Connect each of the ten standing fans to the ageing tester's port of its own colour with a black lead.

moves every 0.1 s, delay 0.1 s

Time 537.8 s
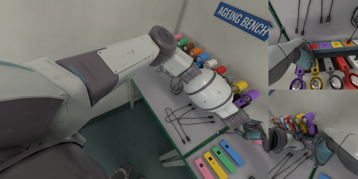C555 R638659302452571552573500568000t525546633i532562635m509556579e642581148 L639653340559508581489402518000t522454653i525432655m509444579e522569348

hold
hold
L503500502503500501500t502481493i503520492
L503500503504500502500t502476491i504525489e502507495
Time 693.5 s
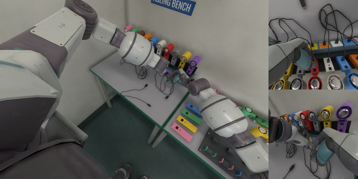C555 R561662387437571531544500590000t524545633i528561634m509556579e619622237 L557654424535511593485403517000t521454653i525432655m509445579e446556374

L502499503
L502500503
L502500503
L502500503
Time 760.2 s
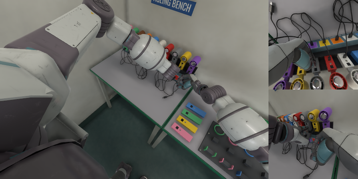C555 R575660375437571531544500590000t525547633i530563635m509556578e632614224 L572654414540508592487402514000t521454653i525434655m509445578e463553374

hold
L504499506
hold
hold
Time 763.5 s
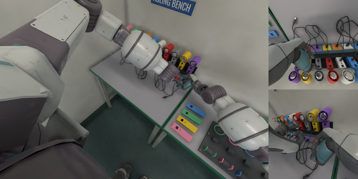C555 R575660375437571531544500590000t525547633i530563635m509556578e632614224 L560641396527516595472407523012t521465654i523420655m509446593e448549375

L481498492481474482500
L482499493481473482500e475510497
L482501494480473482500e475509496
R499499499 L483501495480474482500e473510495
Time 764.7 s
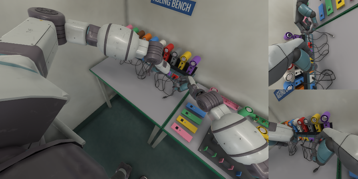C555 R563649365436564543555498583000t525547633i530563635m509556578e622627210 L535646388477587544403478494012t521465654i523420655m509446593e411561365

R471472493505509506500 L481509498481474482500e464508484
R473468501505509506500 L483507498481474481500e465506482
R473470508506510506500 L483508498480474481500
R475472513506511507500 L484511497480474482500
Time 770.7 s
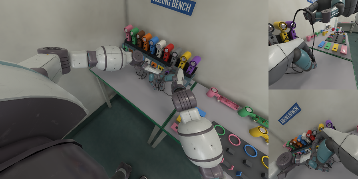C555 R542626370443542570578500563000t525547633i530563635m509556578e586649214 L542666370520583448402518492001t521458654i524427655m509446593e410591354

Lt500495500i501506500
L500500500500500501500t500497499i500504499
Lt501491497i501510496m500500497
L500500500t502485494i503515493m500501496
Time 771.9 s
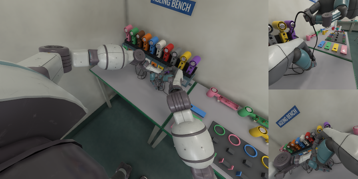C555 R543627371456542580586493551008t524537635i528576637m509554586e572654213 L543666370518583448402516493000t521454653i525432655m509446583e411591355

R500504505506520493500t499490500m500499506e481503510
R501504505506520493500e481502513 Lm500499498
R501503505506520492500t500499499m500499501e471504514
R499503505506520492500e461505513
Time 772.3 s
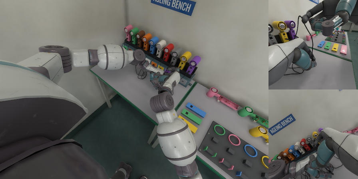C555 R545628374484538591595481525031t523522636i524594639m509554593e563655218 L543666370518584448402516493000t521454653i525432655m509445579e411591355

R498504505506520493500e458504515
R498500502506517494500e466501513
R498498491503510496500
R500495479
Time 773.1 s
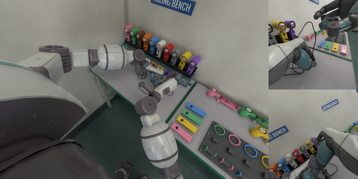C555 R549626361509533594596471501032t524522636i524595639m509554593e559657207 L543665370517584449402517494000t521454653i525432655m509445579e411590356

R551513481486478496500e579483459 L510488490516514505500
R550514487485476496500e570479464 L511486487519517506500
R546516490484476496500e565476469 L510485485523520506500
R545514492485476495500e568469477 L509483485525522506500
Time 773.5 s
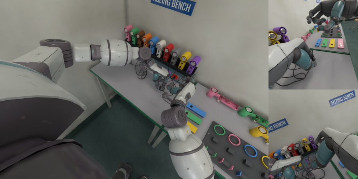C555 R566633354484550585588469535032t524522636i524595639m509554593e587649193 L545661366503595469402509517000t521454653i525432655m509445579e416582361

R545514493485476495500e571462483 L510482485526522507500
R545516494485476496500e571456489 L511485483525522507500
R536511496488481497500e556461495 L510488487520517506500
R520504498 L505494494510509503500
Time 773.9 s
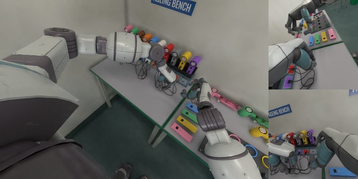C555 R583639350464568564570474567032t523522636i524595639m509554593e613634188 L549655362490599506412489546000t521454653i525432655m509445579e425574366

hold
hold
R499499501
hold
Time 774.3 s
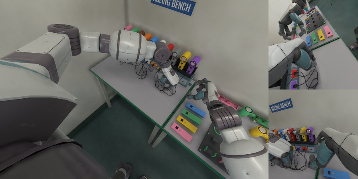C556 R586640350461570560566475571032t523522636i524595639m509554593e616633188 L550654361489599511414485549000t521454653i525432655m509445579e426574366

hold
R503501500 L502500499
hold
hold
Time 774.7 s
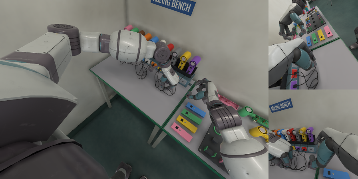C555 R586640350461570560566475571032t523522636i524595639m509554593e616632188 L550654361489599511414485549000t521454653i525432655m509445579e426574367

L500500500
hold
hold
R514506499494491499500 L504495494509508503500
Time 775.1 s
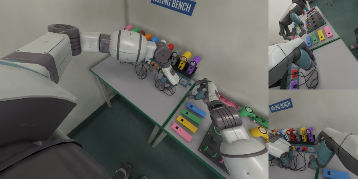C555 R586640350461570560566475571032t523522636i524595639m509554593e616632188 L551654361489599511414485549000t521454653i525432655m509445579e426574367

R529512497489483497500e555450506 L507491488518516505500
R543513496487479496500t501503497i501497496e560439509 L511487485524520506500e528483510
R540517495486479497500t501505497i501495496 L511490485524520507500
R539513497487479496500 L510488486525521507500
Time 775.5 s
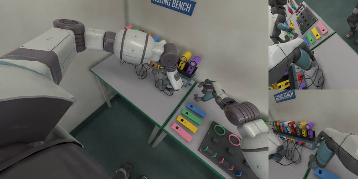C555 R598647348453580537545486588028t524525634i525591635m509554593e636612192 L553650357488590541430463561000t521454653i525432655m509445579e435569370

R534510497488481496500i501496500 L508489486526523507500
R529510497489484497500i501496501 L508490485527524507500
R521507498491488498500t500502500i500497500 L510491485528524508500
R515505499494492499500t500501500 L511491487529525508500
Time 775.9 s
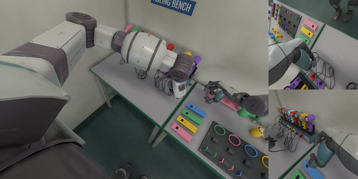C556 R610651346451586514523498597023t524527633i525587635m509554593e646598199 L558644353500568574456434561000t521454653i525432655m509445579e449565372

R507502499497496499500t500505499i500496498m500500498 L512494489530525508500e541489501
Rt500501500i500499500m499500500 L512497492529525508500e540489500
R499499500t500501500i500501500m500500501 L514501496529525508500e539492498
R500501500500500500500i500502501 L515509502527523507500e535498497
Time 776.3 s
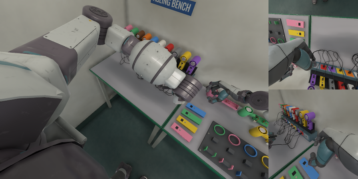C555 R612652346451587510520500598019t524530633i525585635m508554592e647597201 L564642351524534591483409539000t521454653i525432655m509445579e465561372

L520523515520516505500e527505495
L524537527511509503500e519513494
L525544535e513517493
L523547536501502501500e511519494
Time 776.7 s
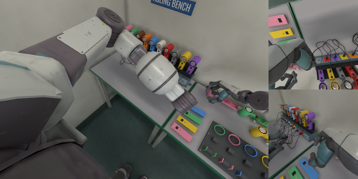C555 R612652346451587510520500598020t524530633i526586635m509554593e647597201 L574653360537517591492403522000t521454653i525432655m509445579e474565370

L522545537e510519493
L520541536499500500500e510518493
L519532533e509513494
L517524527e509510495
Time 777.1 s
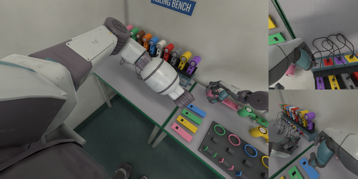C555 R612652346451587510520500598020t524530633i526586635m509554593e647597201 L583669374537517591492403521000t521454653i525432655m509445579e479572367

L514514521e507505497
L510508514e505502498
hold
L501502502
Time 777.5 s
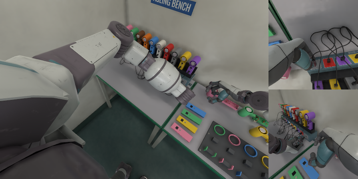C555 R612652346451587510520500598020t524530633i526586635m509554593e647597201 L587673380537517591492403522000t521454653i525432655m509445579e482574366

hold
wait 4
R499499500 L499499500
R498499500 L498499501
R498499500
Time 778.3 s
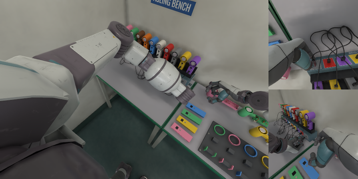C555 R611652346451587510520500598020t524530633i526586635m509554593e647597201 L587673380538518591492403522000t521454653i525432655m509445579e481573366

hold
hold
hold
L502501501499500500500
L503501503498499499500
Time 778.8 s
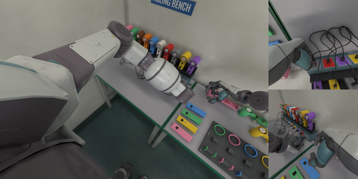C555 R611652345451587510520500598020t524530633i526586635m509554593e647597201 L586673381538518591492403522000t521454653i525432655m509445579e481573366

L503500504
L503500504
L503500504
L503500503
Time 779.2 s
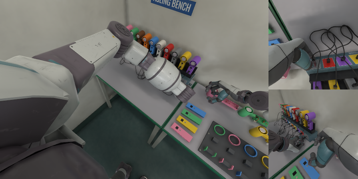C555 R611652345451587510520500598020t524530633i526586635m509554593e647597201 L588674382537519591491403524000t521454653i525432655m509445579e481574366

L502500502
L502500502
L502500503
L502500503
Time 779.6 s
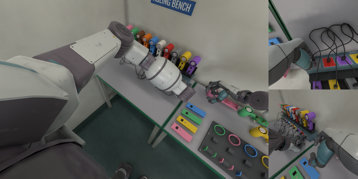C555 R611652346451587510520500598020t524530633i526586635m509554593e647597201 L589674383537519591491403524000t521454653i525432655m509445579e482574366

L502500503
L503500503
hold
hold
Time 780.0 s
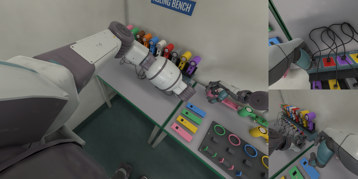C555 R611651346451587510520500598020t524530633i526586635m509554593e647597201 L589674383537519591491403524000t521454653i525432655m509445579e482574366

hold
L502500503502500502500t503476491i504524490m500499500
L502500504503500503500t503472489i505528488
L502500504499500499500i504528487
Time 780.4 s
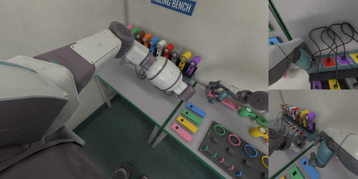C555 R611651346451587510520500598020t524530633i526586635m509554593e647597201 L589674384536519591493403523000t522454653i526432655m509445579e484574366

L502500504495499494500
L502500504498500498500
L502502505504501504500
L504501504502501502500
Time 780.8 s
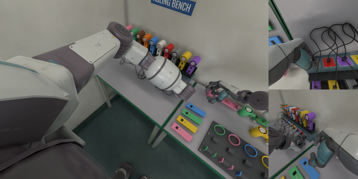C555 R611651346451587510520500598020t524530633i526586635m509554593e647597201 L589674384537520591491404525000t521454653i526432655m509444579e483574366

L503500504497499496500
L503500505499500499500
L502502505504501504500e512496498
L503501504501501501500
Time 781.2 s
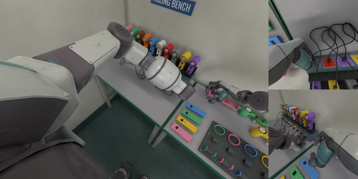C555 R611651346451587510520500598020t524530633i526586635m509554593e647597201 L590674384537520591491403524000t521454653i526432655m509444579e484574366

L504500505496499496500
L503500505499499499500t504471488
L502501505504501505500
L503502504503501504500
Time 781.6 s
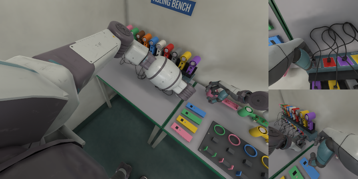C555 R611651346451587510520500598020t524530633i526586635m509554593e647597201 L590674384536519591491403524000t522454653i526432655m509444579e484573366

L503501504499500499500
hold
hold
hold
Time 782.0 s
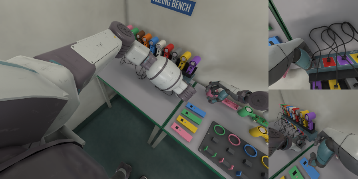C555 R611651346451587510520500598020t524530633i526586635m509554593e647597201 L590674384536519591491403524000t522454653i526432655m509444579e483574366

R501501501
Lt505467486i505532484
L503501504502500503500t505464484i506535482
L503501504504501504500t505464483i506535481
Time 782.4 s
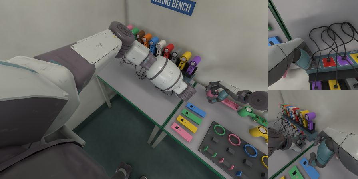C555 R611651346451587510520500598020t524530633i526586635m509554593e647597201 L589674384536519591492403524000t522454653i525432655m509444579e484574366

L504501504499500498500
L504500505494499493500
L503501506498500498500
L503502505505501505500
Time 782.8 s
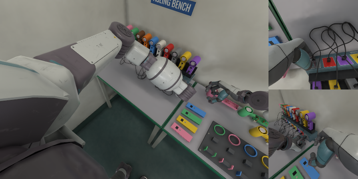C555 R611651346451587510520500598020t524530633i526586635m509554593e647597201 L590674384536520591489404526000t521453653i525432655m509444579e482574366

L504501505501501502500
L505500505495500495500
L503500506498500498500
L503502506505501505500e515497497
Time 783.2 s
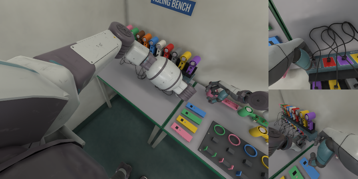C555 R611651346451587510520500598020t524530633i526586635m509554593e647597201 L589674385537521591489404526000t522453653i525432655m509444579e481574366

L504501505502500502500
L505500504495499495500
L503501505498500498500
L502501504505501505500
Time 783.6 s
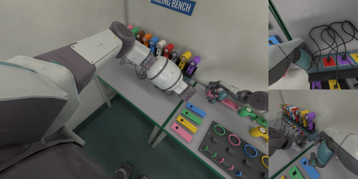C555 R611651346451587510520500598020t524530633i526586635m509554593e646597201 L590674385536521591488404526000t521453653i525432655m509444579e482574366

L503501504502501502500
L504500504495499495500
L502500505498500499500
L502501505505501506500
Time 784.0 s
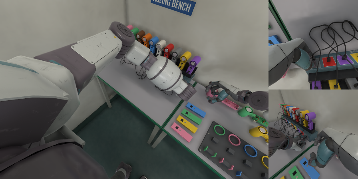C555 R611651346451587510520500598020t524530633i526586635m509554593e647597201 L590674385536520591488404526000t521453653i525432655m509444579e482574366

L503501504502501502500
L504500504495499494500
L503500505498500498500
L503501505505501506500e515496497
